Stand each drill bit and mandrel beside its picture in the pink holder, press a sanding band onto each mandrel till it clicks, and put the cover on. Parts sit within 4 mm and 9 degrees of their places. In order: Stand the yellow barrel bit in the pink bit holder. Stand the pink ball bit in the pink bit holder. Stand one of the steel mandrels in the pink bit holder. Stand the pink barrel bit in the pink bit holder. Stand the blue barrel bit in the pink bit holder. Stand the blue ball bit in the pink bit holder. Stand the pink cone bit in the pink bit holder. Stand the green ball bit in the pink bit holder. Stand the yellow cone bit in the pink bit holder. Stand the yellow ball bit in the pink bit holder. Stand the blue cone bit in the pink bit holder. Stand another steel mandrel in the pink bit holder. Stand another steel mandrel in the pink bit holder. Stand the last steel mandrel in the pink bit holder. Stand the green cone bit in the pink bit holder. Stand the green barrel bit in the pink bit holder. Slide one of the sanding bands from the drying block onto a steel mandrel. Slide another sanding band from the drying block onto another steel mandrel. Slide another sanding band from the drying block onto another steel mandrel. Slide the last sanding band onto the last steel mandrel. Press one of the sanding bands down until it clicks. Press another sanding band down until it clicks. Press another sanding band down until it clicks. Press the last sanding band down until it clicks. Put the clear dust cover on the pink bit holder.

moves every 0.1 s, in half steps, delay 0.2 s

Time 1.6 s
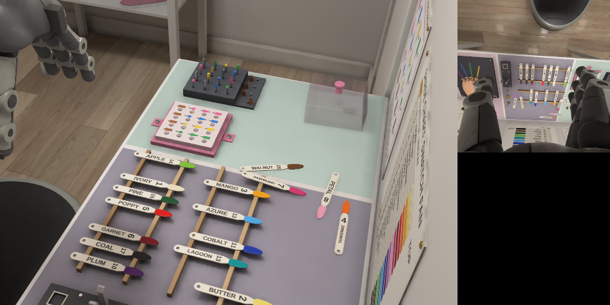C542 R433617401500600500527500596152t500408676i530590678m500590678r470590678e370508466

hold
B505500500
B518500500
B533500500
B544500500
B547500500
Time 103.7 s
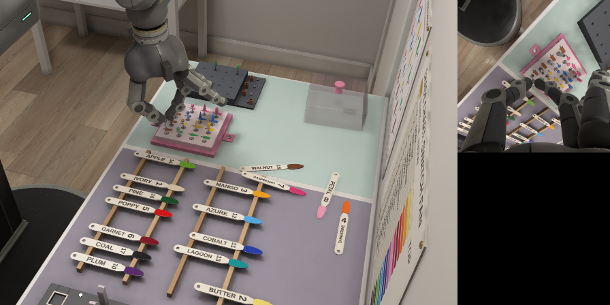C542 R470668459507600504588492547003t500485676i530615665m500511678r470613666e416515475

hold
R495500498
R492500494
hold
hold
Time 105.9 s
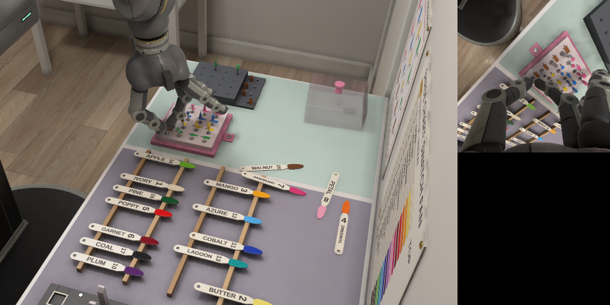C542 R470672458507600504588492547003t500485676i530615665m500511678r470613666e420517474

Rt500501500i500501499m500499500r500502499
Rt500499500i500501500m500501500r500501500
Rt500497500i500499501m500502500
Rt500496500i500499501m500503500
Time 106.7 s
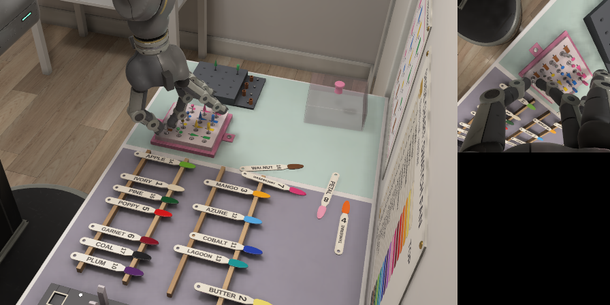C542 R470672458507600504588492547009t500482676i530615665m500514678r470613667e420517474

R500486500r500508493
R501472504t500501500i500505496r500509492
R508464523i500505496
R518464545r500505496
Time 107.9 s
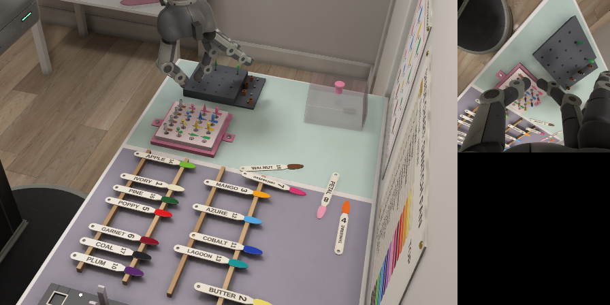C542 R483664489507600503588493547011t500482676i530623659m500516678r470622659e418517491

R535506581
R530512568
R520524544
R508534523
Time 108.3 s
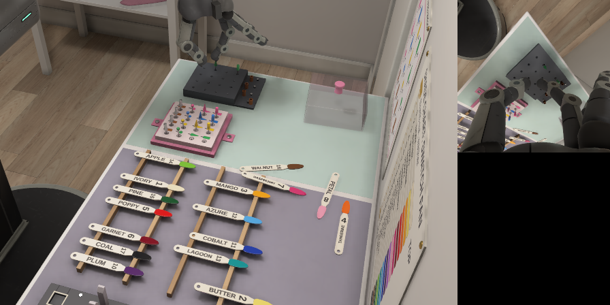C542 R492665510507600503588493547011t500482676i530622659m500516678r470622659e422522502

R501532508
R501522502
R499512498
hold
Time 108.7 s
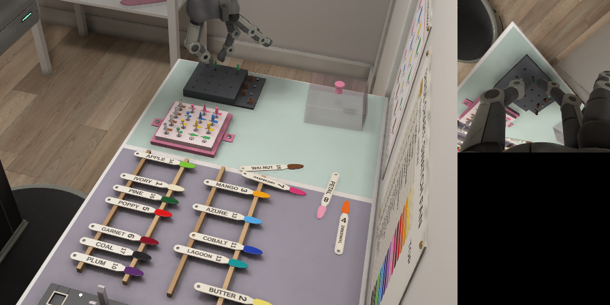C542 R494671516507600503588493547011t500482676i530622659m500516678r470622659e427527506

hold
hold
Rt500505500i500502498m500494500r500503498
hold
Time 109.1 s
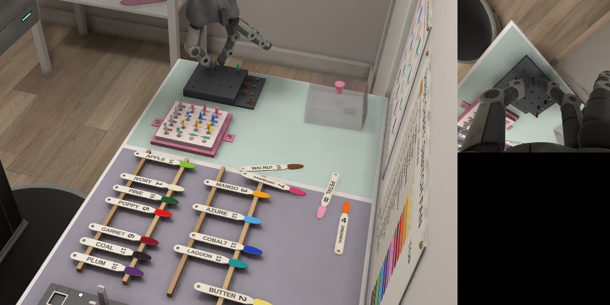C542 R494672516507600504588492547011t500482676i530622659m500516678r470622659e427527506

Rt500505500
Rt500506500m500494500
R500492500t500501499m500497499
R500478500t500502499i500501499m500496498r500497503
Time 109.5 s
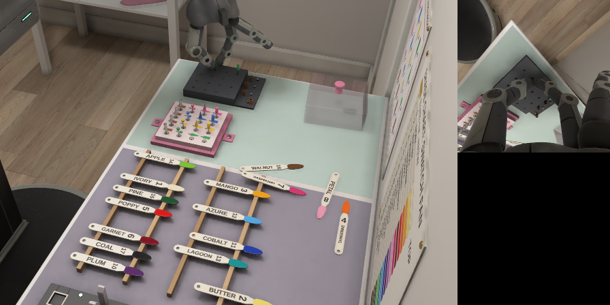C542 R494672516507600504588492547002t500486676i530621660m500511679r470624657e427527506

R500460494i500500499m500496497r500495505
R497442484i500499500r500493506
R492446458m500497499r500497503
R485468422e477474466
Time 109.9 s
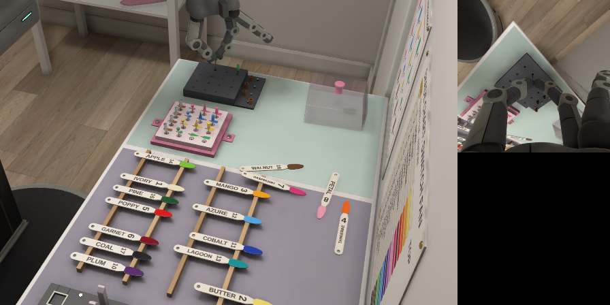C542 R494664514507600504588492547000t500487676i530618663m500510678r470621661e422523504

R480490397
R478498391i500504496
R480500390
R481500392
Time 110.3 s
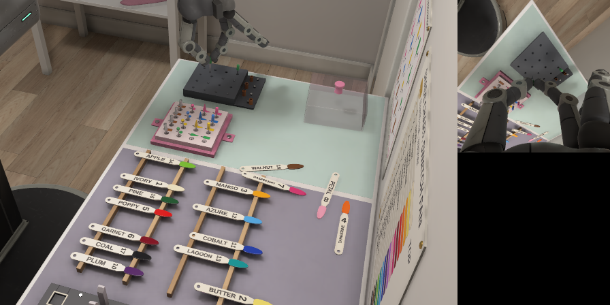C542 R490660494507600504588492547000t500487676i530615665m500510678r470618663e419518494

R481500392
R480500395
R480502401
R482506413
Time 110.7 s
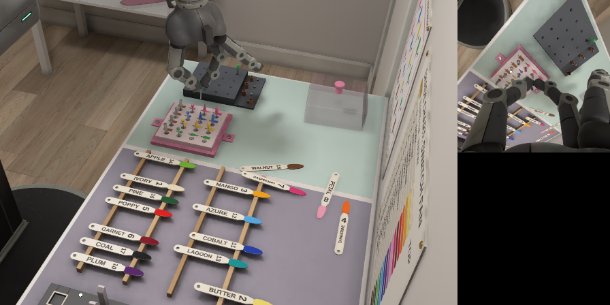C542 R486660471507600504588492547000t500487676i530614666m500510678r470618663e418516483

R487516434
R494530460
R497534480e525516493
R498528494e520514502
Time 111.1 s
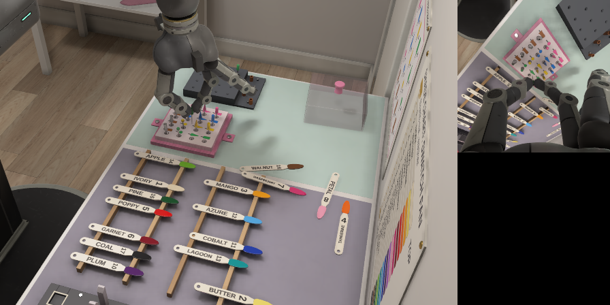C542 R483664456507600504588492547000t500487676i530614666m500510678r470618663e420518475

R500518500
hold
R500500500
hold
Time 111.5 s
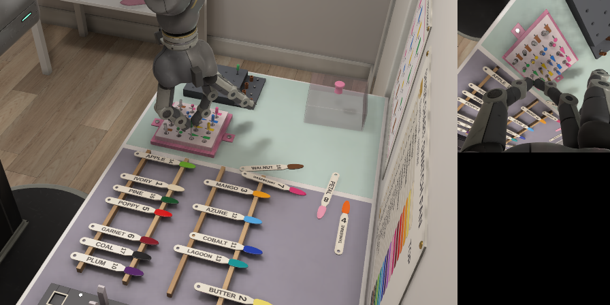C542 R483668455507600504588492547000t500487676i530614666m500510678r470618663e423520475

hold
R500502500
R499506498
R499508498
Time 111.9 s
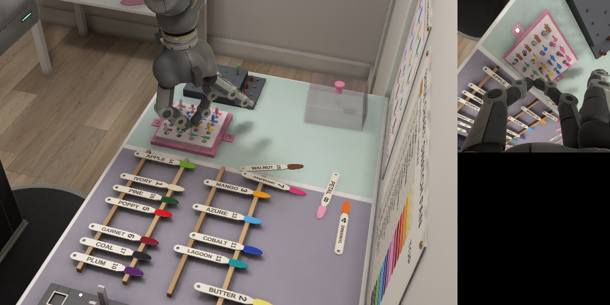C542 R483668455507600504588492547000t500487676i530614666m500510678r470618663e423520475

R499510498
R500510500
R502510499
R501510497
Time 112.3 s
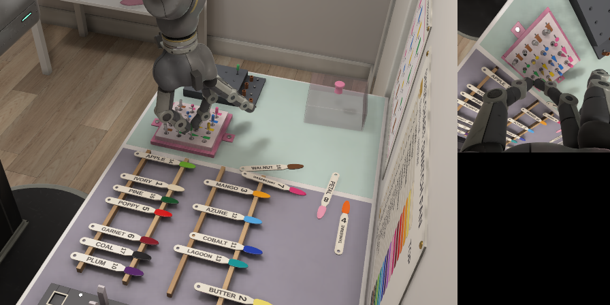C542 R483670455507600504588492547000t500487676i530614666m500510678r470618663e425521475

R501512497
R499508498
hold
hold
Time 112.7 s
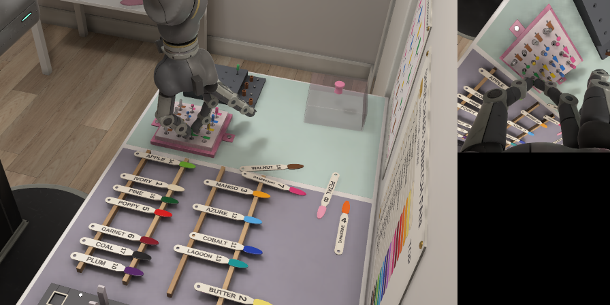C542 R483672455507600504588492547000t500487676i530614666m500510678r470618663e426522474

R500502500
hold
Rt500501499i500503498m500499499r500501499
Rt500499500i500501500m500500501r500501500
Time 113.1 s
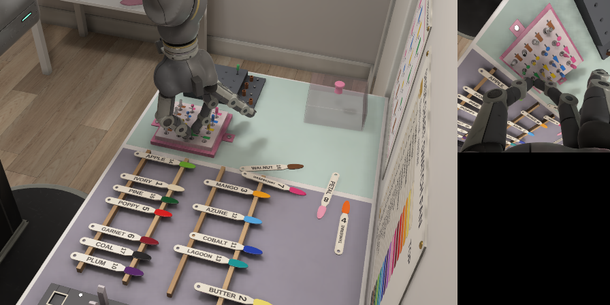C542 R483672455507600504588492547000t500487676i530614666m500510678r470618663e426522474

Rt500498500m500502500
Rt500497500m500503500r500501499
Rt500496500i500498501m500504499
Rt500496500i500497502m500504500r500499501
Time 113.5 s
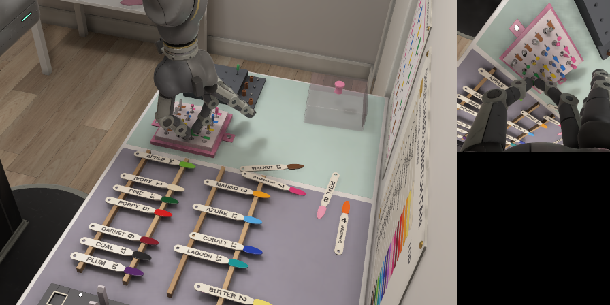C542 R483672455507600504588492547004t500485676i530614666m500512678r470618663e426522474

Ri500505496r500503498
Ri500509493m500502500r500505496
R500492500i500510492r500505495
R500478500i500507494r500504496
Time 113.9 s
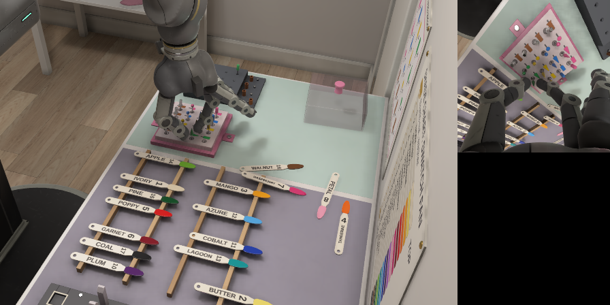C542 R483673455507600504588492547011t500482676i530616664m500516678r470620661e427522474

R504468511i500505496
R513462531r500503497
R525468557r500503497
R535484581
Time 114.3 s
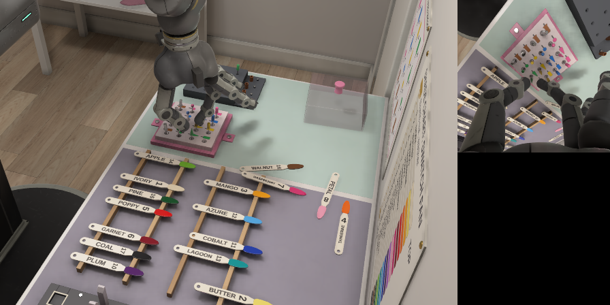C542 R484666458507600504588492547012t500481676i530625657m500516678r470620661e423519477

R540496596r500503497
R542502600r500503497
R543500597r500506494
R541500598e515518554
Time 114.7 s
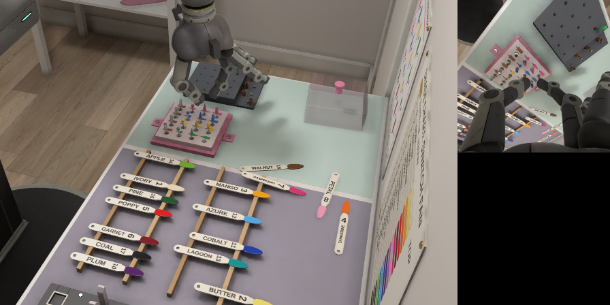C542 R493664477507600503588492547012t500481676i530625657m500516678r470618663e424521487

R541500598e513520555
R540500596e514522550
R537502587
R531506576
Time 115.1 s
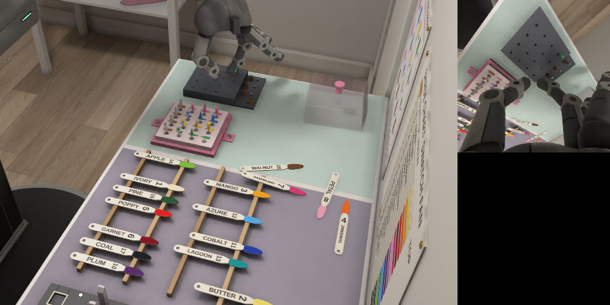C542 R502664499507600503588493547012t500481676i530625657m500516678r470619662e427525498

R523518558
R514530533
R507534514
R501528504
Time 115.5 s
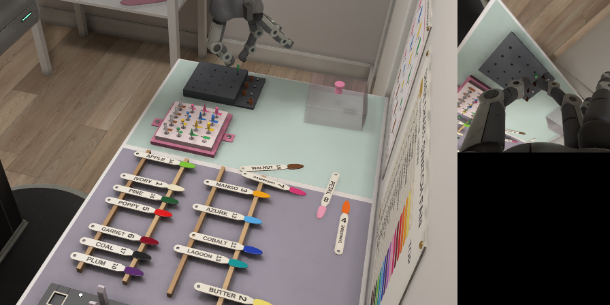C542 R507667511506600503588493547012t500481676i530625657m500516678r470619662e430529504

R500516500
hold
hold
hold
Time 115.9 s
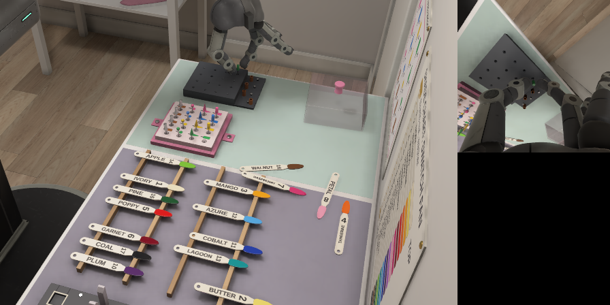C542 R507672512507600504588492547012t500481676i530625657m500516678r470619662e433533506

Rt500505500m500495500
hold
Rt500505500m500495500
Rt500505500m500495500
Rt500502499m500497499
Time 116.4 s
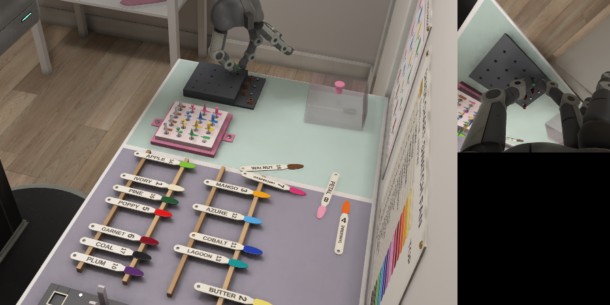C542 R507672512507600504588492547004t500485676i530625657m500513678r470619662e433533505

Ri500498502m500496498r500504497
R499494498i500496503r500502498
R500480500i500496503r500501499
R498460494i500497502m500498499
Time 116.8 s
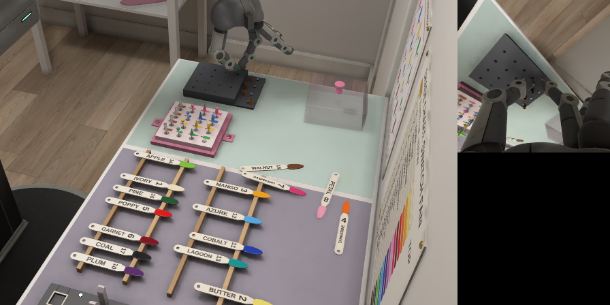C542 R507672512507600504588492547003t500485676i530623659m500512678r470621661e433532505

R495440485i500495504r500496503
R487444458
R477468423
R471490402
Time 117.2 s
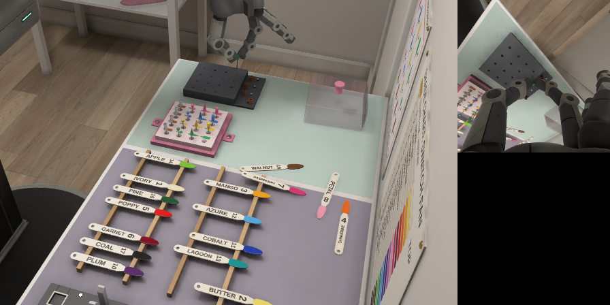C542 R507662510508600504588492547003t500485676i530618662m500512678r470619662e429528504

R469498394e488480455
R467500395e489484457
R468500397e492486454
R469500396e491488452
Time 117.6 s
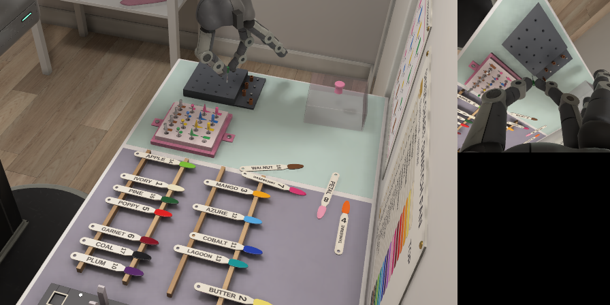C542 R499660485507600504588492547003t500485676i530616664m500512678r470617664e424521491

R469500396e492490454
R470502404
R474504416
R479516435
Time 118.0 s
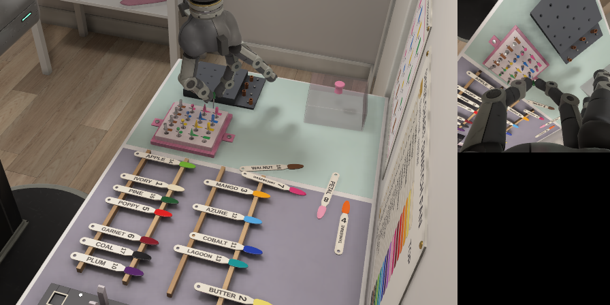C542 R492660463507600504588492547003t500485676i530616664m500512678r470617664e423519481

R488530462
R496536482
R500530494
R499516498
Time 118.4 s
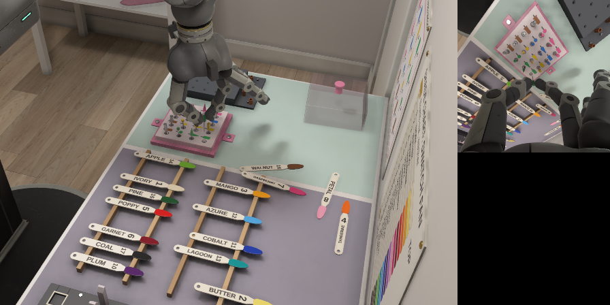C542 R489664454507600504588492547003t500485676i530616664m500512678r470617664e424520476

R500506500
hold
hold
hold
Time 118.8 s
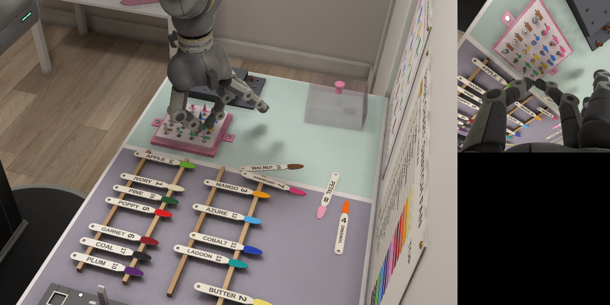C542 R489668453507600504588492547003t500485676i530616664m500512678r470617664e427522475

R498500501
R500504500
R500506500
R499510498
R499510498
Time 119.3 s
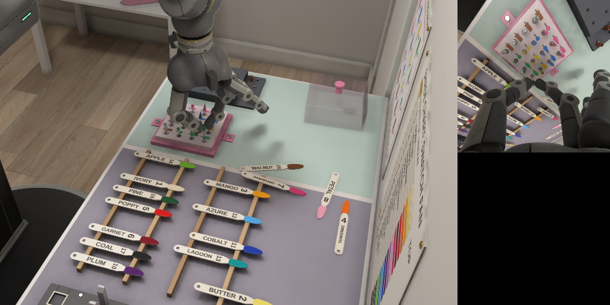C542 R489669453507600504588492547003t500485676i530616664m500512678r470617664e427523475

R500510500
R502510499
R501512497
R499508498
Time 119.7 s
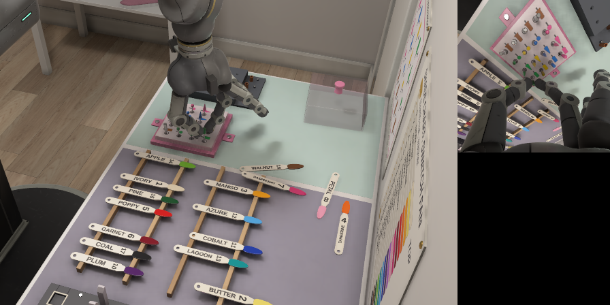C542 R489671453507600504588492547003t500485676i530616664m500512678r470617664e429524474

R500504500
hold
hold
hold
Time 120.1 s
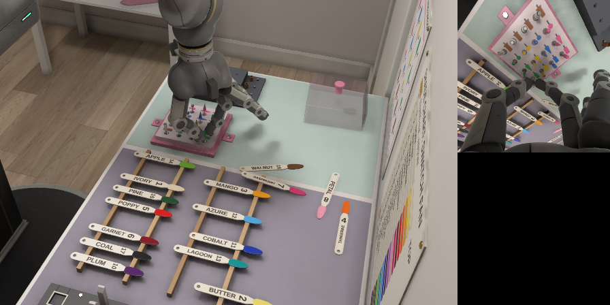C542 R490672453507600504588492547003t500485676i530616664m500512678r470617664e430525474

Rt500501500m500499500
Rt500501500m500499500
Rt500498500m500502500
Rt500497500m500503500
